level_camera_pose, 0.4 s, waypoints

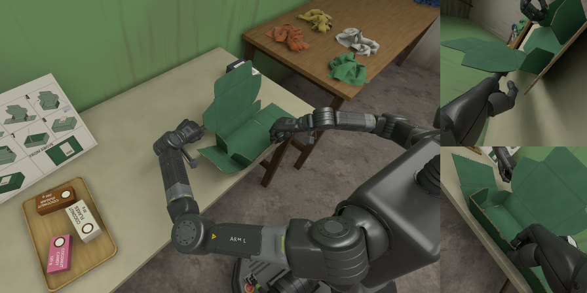R 311 811 668, -10 99 5, -91 -11 40, 0, tips 17 42 124, 21 56 126, 2 50 124, -12 45 120, -27 50 109. L -38 806 654, -7 88 47, -66 31 -68, 0, tips 38 -83 86, 27 -142 97, 5 -41 64, -10 -38 58, -21 -38 55. Base. Camera 1644, 8 79 61, 100 -10 0
R578703417490599505409489540000t500500500i500500500m500500500r500500500l500500500 L490701414493588547434531432000t500500500i500500500m500500500r500500500l500500500 B500500500

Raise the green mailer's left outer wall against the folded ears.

R578705417492600503409491540000t504539476i498476488m502491495r500498499l499501500 L477704396503596527438523425000i499499500r500501501
